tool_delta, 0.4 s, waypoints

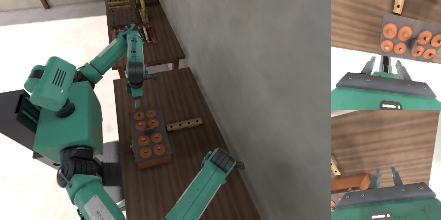R 192 789 184, 0 100 0, 23 0 -97, 32. L -152 718 552, -12 99 -4, 24 -1 -97, 60. Base. Camera 1788, 0 83 56, 100 0 0

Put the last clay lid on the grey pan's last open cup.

R500500500 L497441480501500500500 B500500500
